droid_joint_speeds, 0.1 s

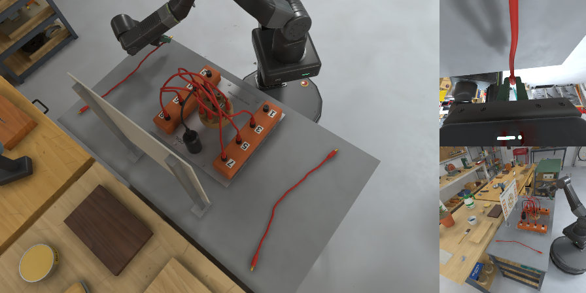R joints 84 55 58 -19 104 -29, -21 -526 58, -37 55 -75, -81 -58 -3, 13. Torso joints 342. Base. Camera 970 -370 981, -43 -2 -90, 17 98 -10

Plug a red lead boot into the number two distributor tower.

[-0.13, -0.74, 0.56, 0.49, -0.35, -0.21, 1.00, -0.001, 0.000, 0.000, 0.00]
